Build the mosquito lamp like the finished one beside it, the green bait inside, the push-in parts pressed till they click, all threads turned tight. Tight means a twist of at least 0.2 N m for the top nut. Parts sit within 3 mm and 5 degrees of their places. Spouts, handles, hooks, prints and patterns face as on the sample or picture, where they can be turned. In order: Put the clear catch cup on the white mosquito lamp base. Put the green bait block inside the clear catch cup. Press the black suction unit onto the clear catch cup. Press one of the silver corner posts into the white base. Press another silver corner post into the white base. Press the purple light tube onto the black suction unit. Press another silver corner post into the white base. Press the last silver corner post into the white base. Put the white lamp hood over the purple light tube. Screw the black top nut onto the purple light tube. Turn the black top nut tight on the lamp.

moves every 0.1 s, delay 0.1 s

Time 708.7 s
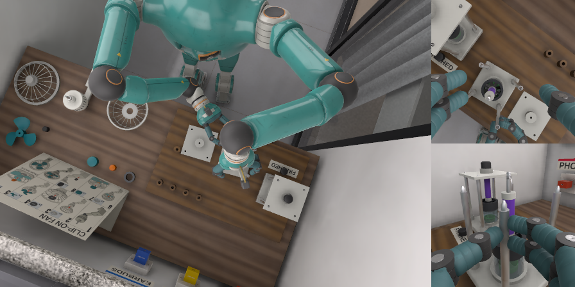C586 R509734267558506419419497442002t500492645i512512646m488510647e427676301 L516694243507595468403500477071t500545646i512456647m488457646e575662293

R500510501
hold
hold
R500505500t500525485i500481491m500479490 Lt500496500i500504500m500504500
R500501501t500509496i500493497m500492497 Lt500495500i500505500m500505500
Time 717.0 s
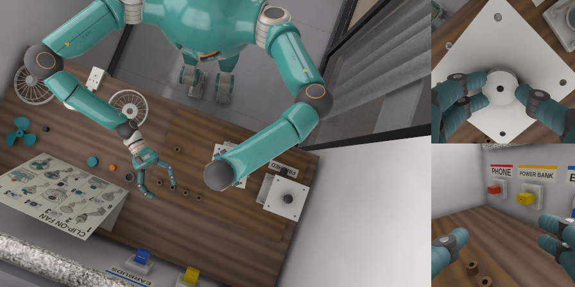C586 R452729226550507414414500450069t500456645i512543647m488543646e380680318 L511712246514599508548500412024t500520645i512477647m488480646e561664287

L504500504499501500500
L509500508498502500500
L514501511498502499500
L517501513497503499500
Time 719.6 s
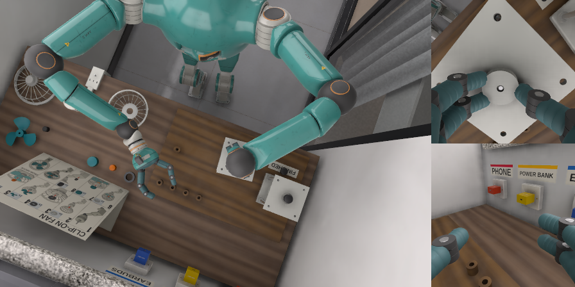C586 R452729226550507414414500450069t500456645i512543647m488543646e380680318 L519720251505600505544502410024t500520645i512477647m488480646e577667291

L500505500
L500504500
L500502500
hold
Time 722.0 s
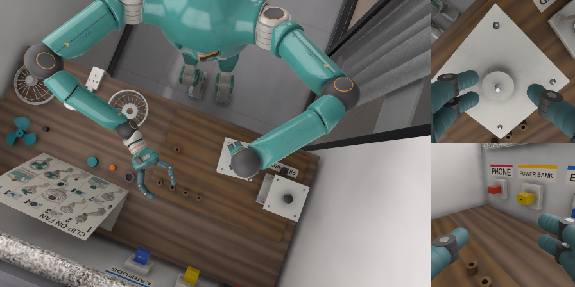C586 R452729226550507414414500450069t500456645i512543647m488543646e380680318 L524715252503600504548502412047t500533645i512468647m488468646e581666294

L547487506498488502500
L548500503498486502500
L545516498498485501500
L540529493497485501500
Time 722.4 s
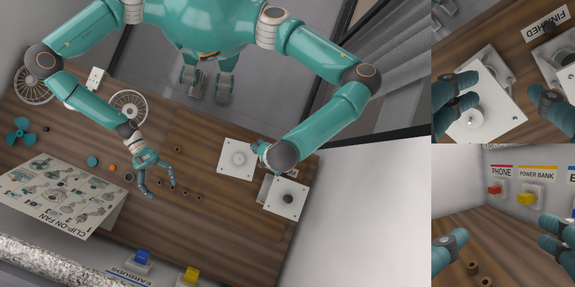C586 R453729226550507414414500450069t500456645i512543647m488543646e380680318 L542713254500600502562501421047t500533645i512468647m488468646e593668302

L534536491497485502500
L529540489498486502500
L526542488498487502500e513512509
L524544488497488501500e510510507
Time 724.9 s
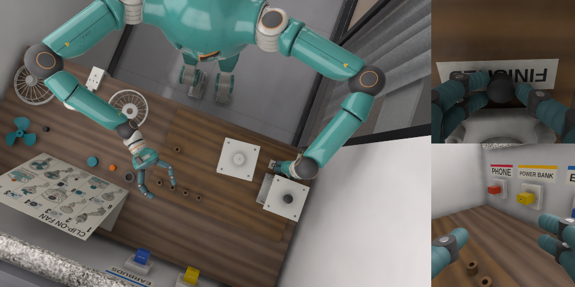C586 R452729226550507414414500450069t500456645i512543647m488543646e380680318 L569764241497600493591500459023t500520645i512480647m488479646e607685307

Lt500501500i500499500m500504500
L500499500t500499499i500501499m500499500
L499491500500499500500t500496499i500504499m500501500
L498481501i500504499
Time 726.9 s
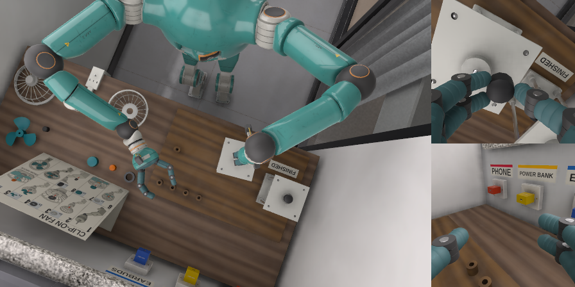C586 R452729226550507414414500450069t500456645i512543647m488543646e380680318 L525712253503600493598499520021t500519646i512480647m488480646e585664298

L491503499
L496501499500499501500
hold
hold
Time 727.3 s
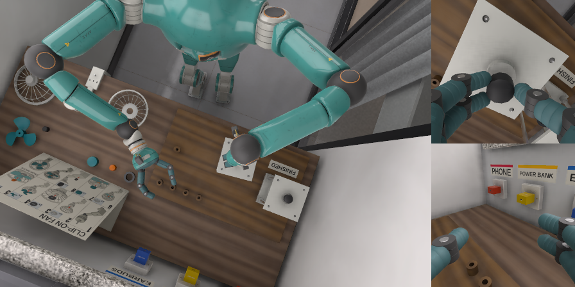C586 R452729226550507414414500450069t500456645i512543647m488543646e380680318 L520714253503600494597499525021t500519646i512480647m488480646e581663296

L500500500
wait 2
L501503500e501498502
L502507501500500501500
L501507501
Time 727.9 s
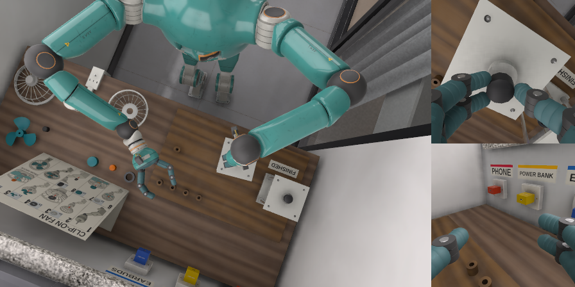C586 R452729226550507414414500450069t500456645i512543647m488543646e380681318 L520715253503600493597499525021t500519646i512480647m488480646e581663296

L501506500500501500500
L500504500501507500500
L500502500502514500500
L500500499503518500500
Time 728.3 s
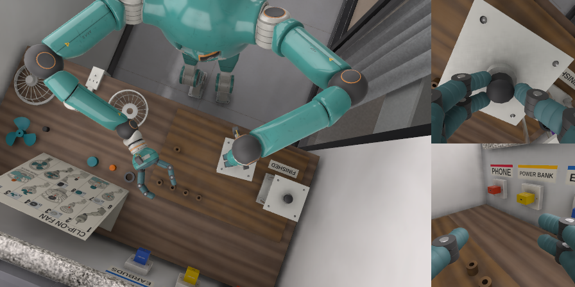C586 R452729226550507414414500450069t500456645i512543647m488543646e380680318 L520717253501600494598500518021t500519646i512480647m488480646e582664296

L500500499503518500500
L500500500502518500500
L500500500502518500500
L500500499502518500500
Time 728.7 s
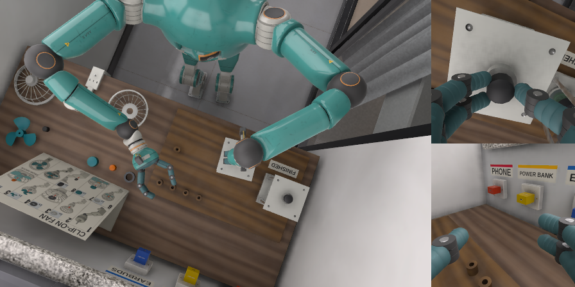C586 R452729226550507414414500450069t500456645i512543647m488543646e380680318 L520717253500600497600500495021t500519646i512480647m488480646e582665295

L500500499502519499500
L500500499502526499500
L499500499501533499500e499502498
L499500499500543499500
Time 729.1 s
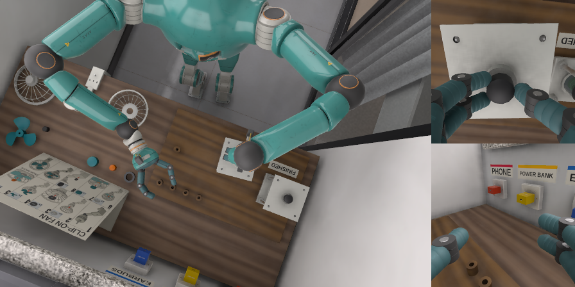C586 R452729226550507414414500450069t500456645i512543647m488543646e380680318 L520717252500600500593500464021t500519646i512480647m488480646e582667294

L499500500500551499500
L499500500501555499500e500505497
L499500499501556499500
L499500499501555499500
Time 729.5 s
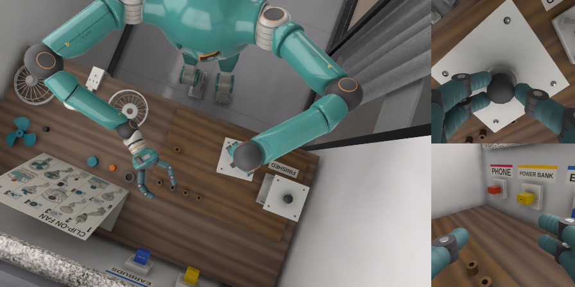C586 R452729226550507414414500450069t500456645i512543647m488543646e380680318 L520717252500600500547500412021t500519646i512481647m488480646e581669293

L499500500501555500500
L499500500500555500500e500504498
L499500500500556499500
L499500500500556499500
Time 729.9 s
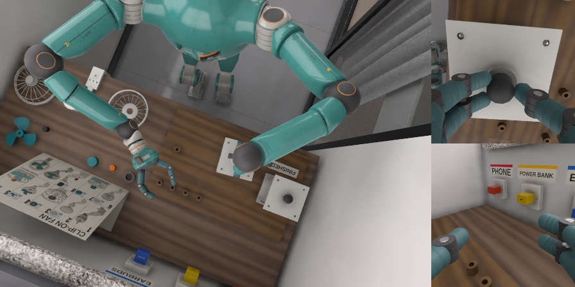C586 R452729226550507414414500450069t500456645i512543647m488543646e380680318 L519717252500600500459500409021t500519646i512480647m488480646e581672291

L499500500501556499500
L499500501501555499500e499503498
L499500501500555499500
L499500501500556500500
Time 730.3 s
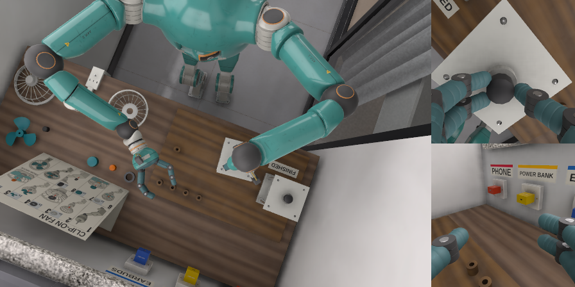C586 R452729226550507414414500450069t500456645i512543647m488543646e380680318 L519717252500600500406500467021t500519645i512480647m488480646e581674290

L499500501501556500500
L499500501501555499500e501504499
L500500501500555499500
L500500501500556499500
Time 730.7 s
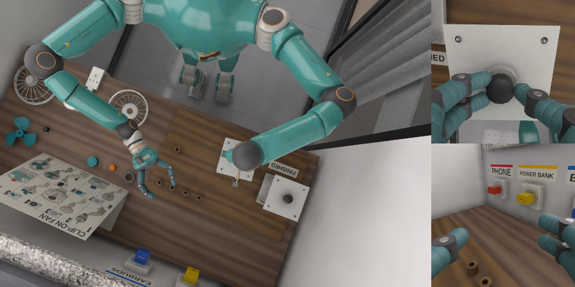C586 R452729226550507414414500450069t500456645i512543647m488543646e380680318 L519717253500600500412500547021t500519645i512480647m488480646e582676289

L500500501501556499500
L500500500501556499500e501504499
L500500500500555500500
L500500501500556500500
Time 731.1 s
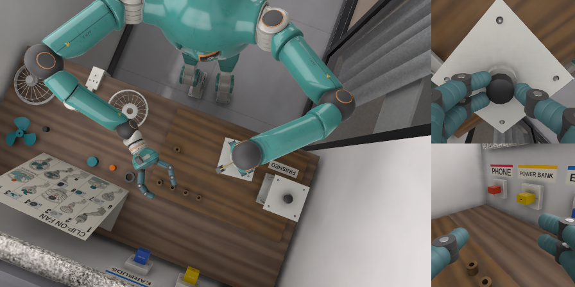C586 R452729226550507414414500450069t500456645i512543647m488543646e380680318 L519717253500600500464500593021t500519645i512480647m488480646e582678288

L501501500500556499500
L500501500501555499500e499504498
L500500500501554499500
L501500499500548499500
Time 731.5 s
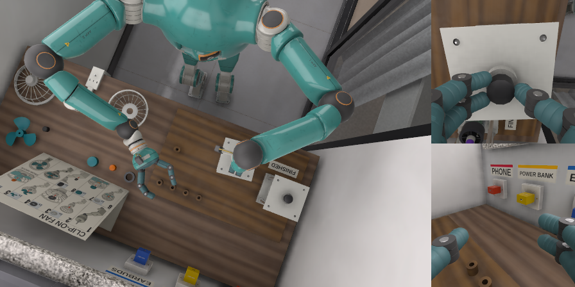C586 R452729226550507414414500450069t500456645i512543647m488543646e380680318 L520717253500600500552500585021t500519645i512482646m488480646e582681287

L501500499500539499500i500501500
L500500499500522500500
L500500499500508500500
hold
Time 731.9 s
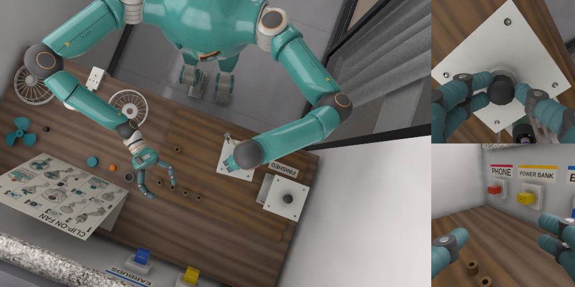C586 R452729226550507414414500450069t500456645i512543647m488543646e380680318 L520717253500600500585500553021t500519646i512482646m488480646e582682287

hold
R506503507t500499500i500501500m500501500 L500500500500497500500t500497499
R515506516 L500500500500493500500t500499500i500501500m500501500
R525509526 L500501499500483500500t500501500i500499500m500499500
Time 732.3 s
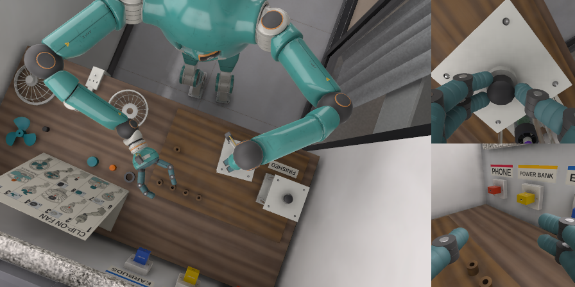C586 R453729227550507414414500450069t500456645i512543647m488543646e380680317 L520717253500600500584500554021t500519646i512482646m488480646e582682287

R531512533 L500501499500471500500t500502500i500497500m500498500e501496502
R535514538 L500501499500459501500t500503500i500496500m500496500
R537514539 L500500499500451501500t500504500i500495500m500496500
R538514540e528509480 L500501499499447501500m500499500e500494502
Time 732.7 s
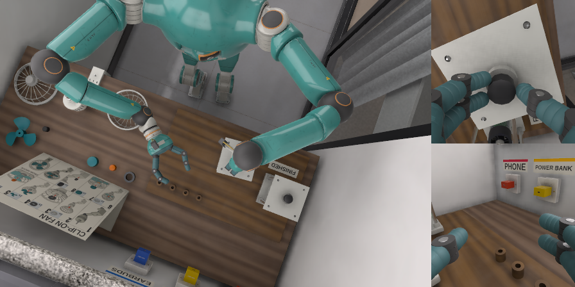C586 R466734241550507414414500450070t500456645i512543647m488543646e386681313 L520717253500600500557500582026t500522646i512480647m488478646e582681287

R538515540e531512479 L500501499499447500500t500503500
R537515539e535516478 L500500500500447501500m500500501e500495502
R537515539e539519479 L500501500500447501500i500499500m500499500
R538512539e541524481 L500499499499447501500
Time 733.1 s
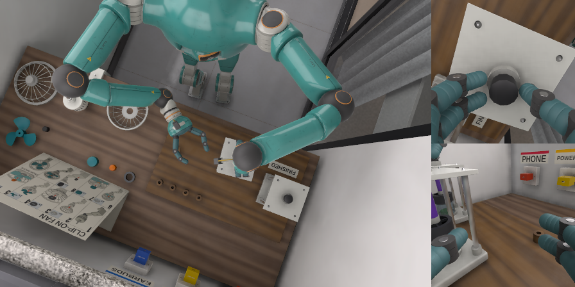C586 R482741258550508414414500450070t500456645i512543647m488543646e399686304 L520718252500600500482500598032t500525646i512476647m488476646e582679288

R538516537e543530483 L501502500500447500500
R540512524e545524487 L500499500499446501500
R541512508 L500500500499446501500
R535509487 L501500500499447501500
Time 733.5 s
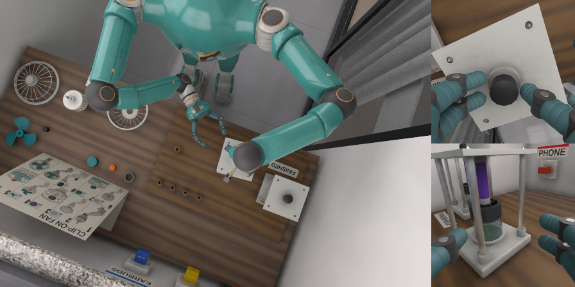C586 R501747272550508414414500450070t500456645i512543647m488543646e422698296 L520718252500600500413500548033t500526646i512476647m488475646e582676289

R528506472 L500500500500447501500e500493503
R523503464 L500500500500447501500
R521503464 L500500500500447501500
R516502471 L500500500500447500500
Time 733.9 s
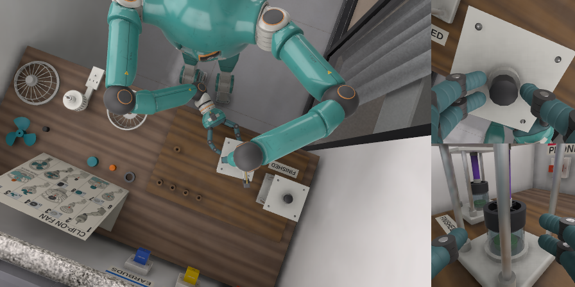C586 R512749262550507414413500450070t500456645i512543647m488543646e427700296 L520718252500600500402500482033t500526646i512476647m488475646e582675290

R511501481 L500500500500446500500e499493503
R506501490 L500500500499447500500
R503500495 L500500500499447501500
R501500498 L500500500499447501500
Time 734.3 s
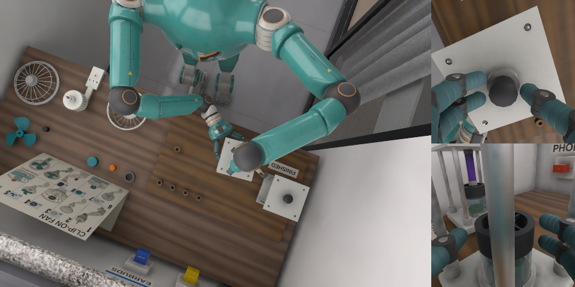C586 R517750253550507414414500450070t500456645i512543647m488543646e430700296 L520718252500600500443500418033t500526646i512476647m488475646e582672291

L500500500500447501500e498493502
L500500500500446501500
L500499500499447501500
L500500500500447500500
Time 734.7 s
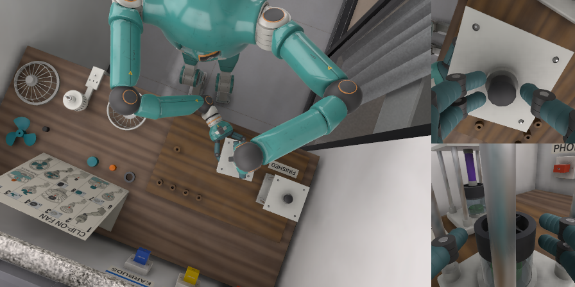C586 R518750253550507414414500450070t500456645i512543647m488543646e430700296 L520718252500600500528500404033t500526646i512476647m488475646e582670292

L500500500500447500500e498492503
L500500500499447501500
L500500500499446501500
L501501500500446501500
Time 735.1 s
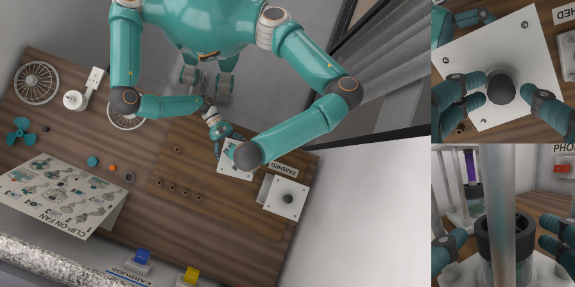C586 R518750253550507414414500450070t500456645i512543647m488543646e430700296 L520718252500600499587500451033t500526646i512476647m488475646e582667293

L500500500500448501500e498493503
L500500500500455500500
L500499500500464500500
L500500500500479500500
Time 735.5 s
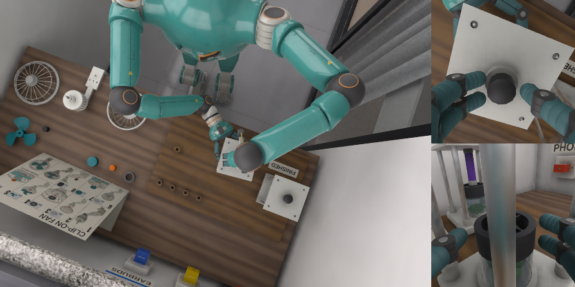C586 R518750253550507414414500450070t500456645i512543647m488543646e430700296 L520718252500600500598500520033t500526646i512476647m488475646e581665294

L500500500499492500500
hold
hold
R499500499t500505500i500496500m500496500 L499500500500501500500t500495500i500504500m500504500
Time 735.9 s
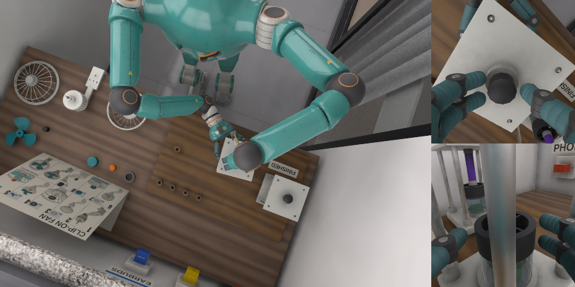C586 R518750253550507414414500450070t500456645i512543647m488543646e430700296 L520718252500600500595500532033t500526646i512476647m488475646e581665295

R499499498i500495500m500495500 Lt500494500i500505500
Rt500505500i500495500m500495500 L499500501501502500500t500494500i500505500m500504500
R500500499t500505500i500495500m500495500 Lt500494500i500505500m500504500
Rt500505500i500495500m500495500 L500500500500502500500t500499499i500505500m500504500
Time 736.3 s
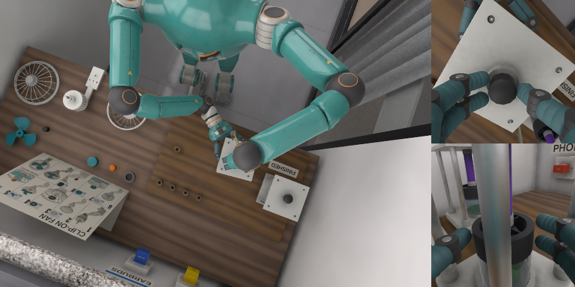C586 R517750252550507414414500450061t500460645i512539647m488539646e430700296 L520718252500600500595500530024t500521646i512480647m488479646e581665294

Rt500505500i500495500m500495500 L500500500500505500500i500505500m500504500
Rt500500501i500495500m500495500 L499500500500516500500t500500499i500500499m500504500
Rt500502500i500499500m500499500 L500500500500528500500m500501500
Rt500503500i500499500m500499500 L500500500500540500500t500495499i500503499
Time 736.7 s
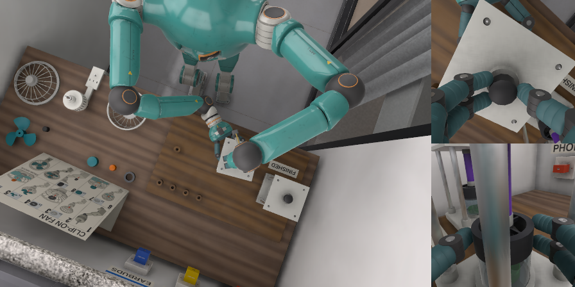C586 R517750252550507414414500450056t500462646i512535647m488536647e430700296 L519718252500600500599500514022t500522646i512482647m488483647e581666294

Rt500504499 L500500500500549500500e501503499
L500500500501552499500
L499500500501553499500m500502499
L499500500500553499500t500497499
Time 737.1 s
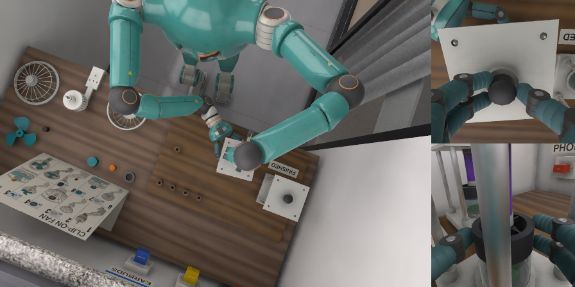C586 R517750252550507414414500450055t500463645i512536647m488536647e430700296 L520718252500600500589500455021t500520646i512482647m488482647e582667293

L500500500500553499500
L500500500500553499500e502504499
L500500500501553499500
L500500500501553499500
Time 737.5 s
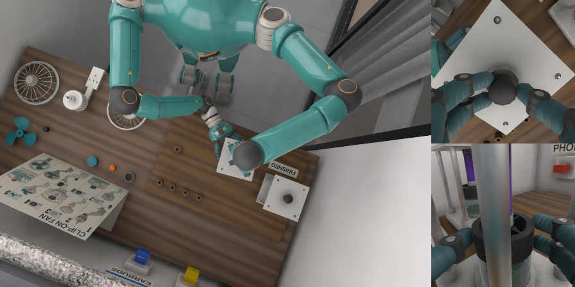C586 R517750252550507414414500450056t500463645i512536647m488536647e430700296 L520718252500600500531500405021t500521646i512482647m488482646e582670292

L500500500501553499500
L500500500500553500500
L500500500500553500500e501503499
L500500500501553499500
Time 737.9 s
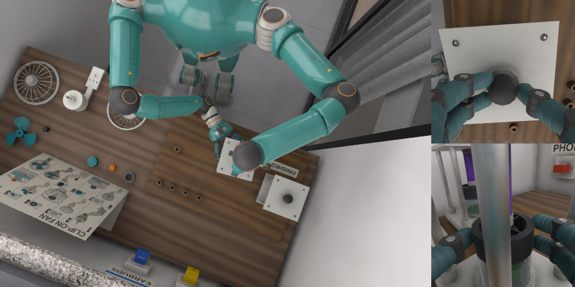C586 R517750252550507414414500450056t500463645i512536647m488536647e430700296 L520718252500600500456500410021t500521646i512482647m488482646e582673291

L499499500501553499500
L500500500500553499500
L500500500500553500500
L500499500500553499500e500503499
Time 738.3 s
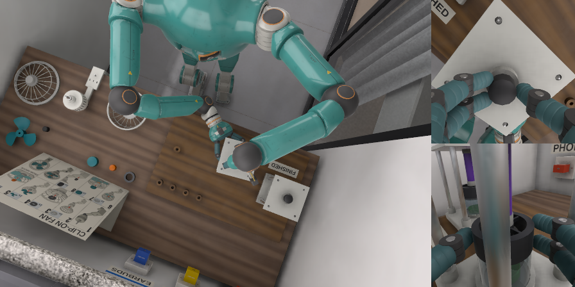C586 R517750252550507414414500450056t500463645i512536647m488536647e430700296 L520718252500600500405500468021t500521646i512482647m488482646e582675290

L500499500501553499500
L500499500501553499500
L500500500500553500500
L500500500500553500500e501503499
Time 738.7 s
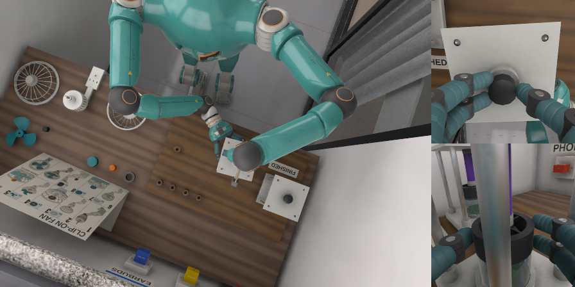C586 R517750252550507414414500450056t500463645i512536647m488536647e430700296 L520718252500600500410500544021t500521646i512482647m488482646e582677289

L500500500500554499500
L499500500501553499500
L500500500501553499500
L500500500500553499500e500503499
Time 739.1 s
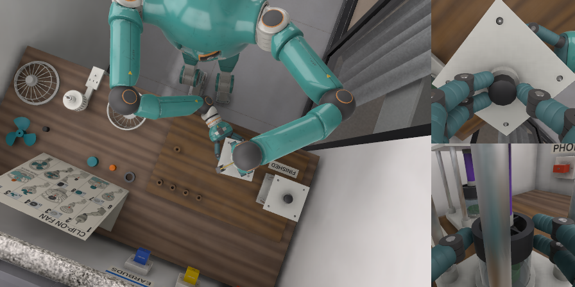C586 R517750252550507414414500450056t500463645i512536647m488536647e430700296 L520718252500600500476500597021t500521646i512483647m488482646e582680288

L500500500500553499500
L500499500501553499500
L500500500501552499500
L500500500500546500500
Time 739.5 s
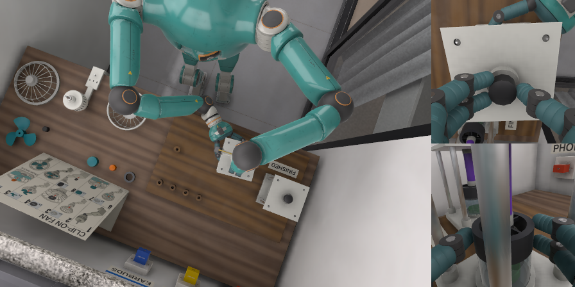C586 R517750252550507414414500450056t500463645i512536647m488536647e430700296 L520718253500600500543500590021t500521646i512483647m488482646e582681287

L499499500500536500500e501502500
L500500499500521500500
hold
hold
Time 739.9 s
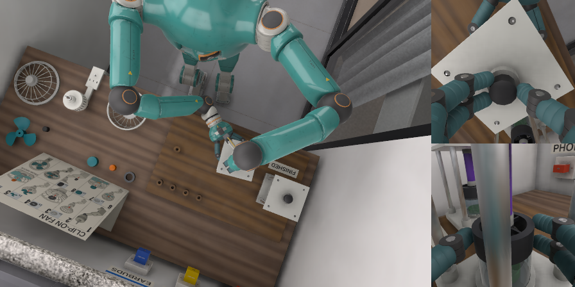C586 R517750252550507414414500450056t500463645i512536647m488536647e430700296 L520718252500600500583500556021t500521646i512483647m488482646e582682287

hold
Rt500511498i500491498m500491498 L499499500500498500500t500498500i500501500m500501500
Rt500523494i500482496m500482496 L499499500500494500500t500501500i500501500m500501500
Rt500535487i500472492m500472492 L500500500500483500500t500501500i500498500m500498500
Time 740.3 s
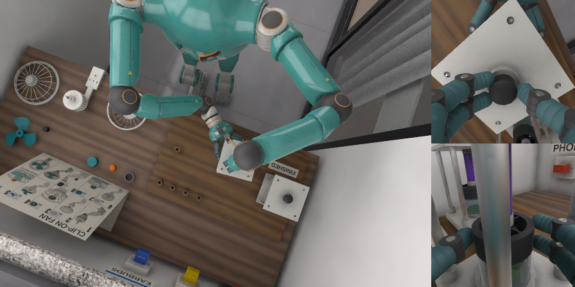C586 R517750252550507414414500450054t500464645i512535646m488535646e430700296 L520718252500600500582501557022t500522646i512483647m488482646e582682287

Rt500536486i500472492m500472492 L500500500500470500500t500502500i500497500m500497500
R500502500t500537486i500470492m500470492 L500500500500459500500t500503500i500495500m500495500e500494502
R499503500 L500500500500452501500t500504499i500493500m500495500
R499504501 L501500500500448501500t500502499
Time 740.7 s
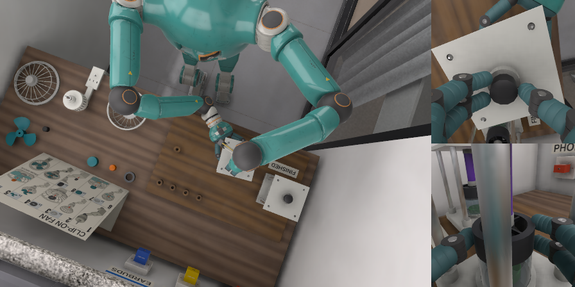C586 R518750252550507414414500449051t500466645i512535646m488535646e430700296 L520718252500600500554500584027t500524646i512481647m488480646e582681287

R499505500500500500500 L501501499500447501500
L500500499499447500500e501494503
L500500500499447500500m500499500
L500500500500447501500
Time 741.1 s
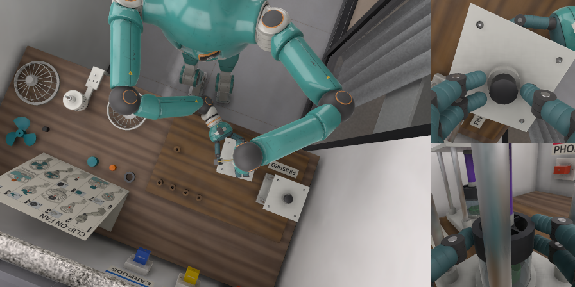C586 R517750252551506414414500449051t500466645i512534646m488535646e430701296 L520718252500600500480500598033t500526645i512475647m488476646e582679288

L500500499500447501500e501494503
L500500499500447501500
L500500500499447501500
L501500500499447500500
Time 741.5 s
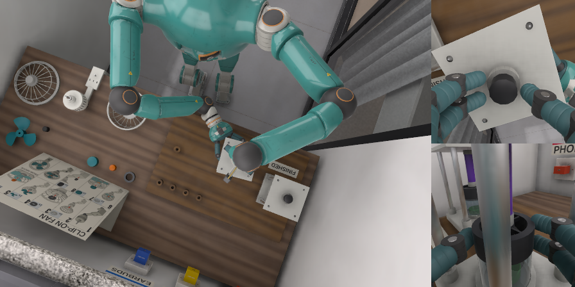C586 R517750252551506414414500449051t500466645i512534646m488534646e430701296 L520718252500600500412500547033t500526645i512475647m488475646e582676289

L501500500500447500500e500493503
L500500499500447501500
L500500499499447501500
L500500499499447501500
